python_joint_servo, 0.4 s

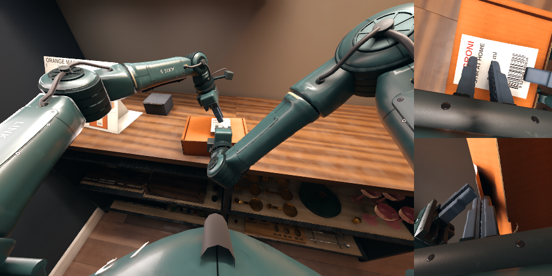R joints 114 1 -135 118 -154 89 -129, 508 -27 1002, 97 -1 -25, -25 0 -97, 0. L joints 98 9 -98 54 -61 72 -50, 584 -24 1014, -1 -42 -91, -100 1 0, 18. Torso joints 393. Base. Head 3 42. Camera 113 4 1327, 74 4 -67, 5 -100 0
right.servo_j([1.990, 0.011, -2.360, 2.064, -2.684, 1.556, -2.246])
right.gripper.move(0.000)
left.servo_j([1.703, 0.160, -1.714, 0.942, -1.064, 1.262, -0.868])
left.gripper.move(0.018)
torso.move(0.393)
base.move(0.000, 0.000, 0.000)
head.move(0.051, 0.733)

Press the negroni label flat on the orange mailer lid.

right.servo_j([1.990, 0.012, -2.361, 2.060, -2.684, 1.551, -2.249])
left.servo_j([1.670, 0.161, -1.723, 0.947, -1.079, 1.232, -0.876])
head.move(0.051, 0.730)
